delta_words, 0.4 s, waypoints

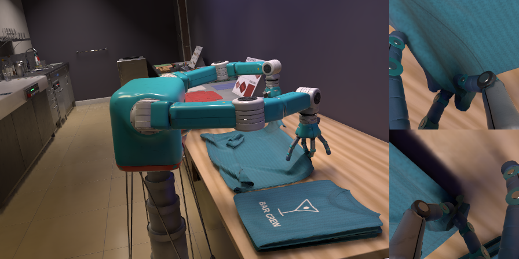R 359 492 1178, 0 100 0, 13 0 -99, 0, tips 0 -9 121, 75 0 122, 0 4 118, -75 0 122. L 332 441 1627, 0 100 -1, -98 -1 -18, 0, tips 0 8 120, 76 0 122, 0 -6 119, -83 0 119. Base. Camera 1357, -3 29 96, 99 11 0

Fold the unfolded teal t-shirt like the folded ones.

R left 20 up 11 near 3 tipaway 1 close 1t500522483i500500500m500472474r500500500 L left 36 up 27 near 1 tipleft 1t500478483i500500500m500530472r500500500 B499500500
